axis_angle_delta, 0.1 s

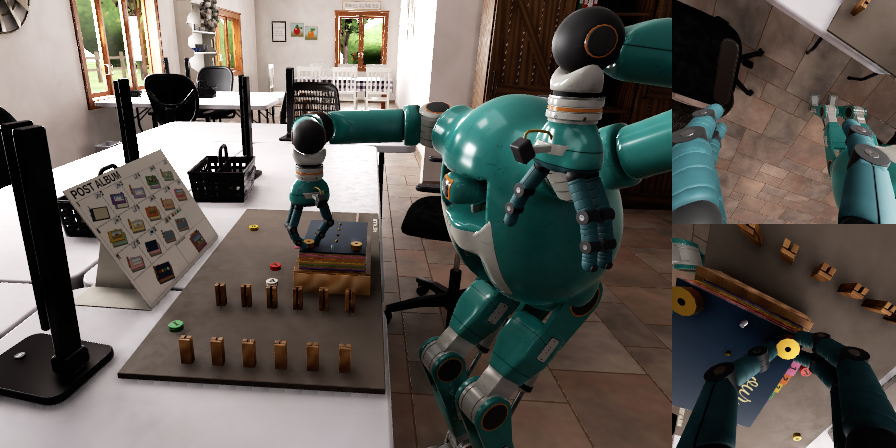R 493 -73 870, -1 0 -100, 100 8 -1, 14, tips 0 -13 144, 12 19 146, -12 16 146. L 319 424 1053, 0 0 -100, 0 -100 0, 126, tips 0 75 145, 12 -74 147, -12 -74 147. Base. Camera 776 846 1275, -33 -88 -35, -94 35 1

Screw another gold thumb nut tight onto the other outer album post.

right position: 0.2 -0.1 0.1; rotation: 0.00 0.00 -1.00 29.0; gripper: 0.0; thumb: 0.0 2.9 -1.8; index: 0.0 -2.5 -1.1; middle: 0.0 -2.5 -1.1
left position: 0.0 0.0 0.0
base: 0.0 0.0 0.0
